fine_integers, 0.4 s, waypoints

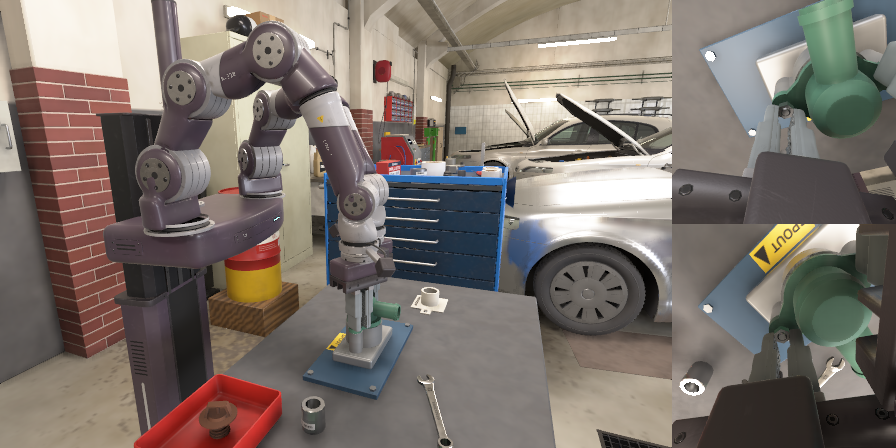R 416 -187 94, 0 0 -100, 64 77 0, 12. L 415 -82 95, 0 0 -100, -63 -77 0, 12. Base. Camera 545 -829 433, -25 94 -23, 97 25 -2
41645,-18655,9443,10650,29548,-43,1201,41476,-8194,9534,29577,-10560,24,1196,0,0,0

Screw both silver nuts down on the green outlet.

41113,-18956,9440,18173,25624,-8,0,41929,-7883,9541,25736,-17991,-23,0,2,-6,2
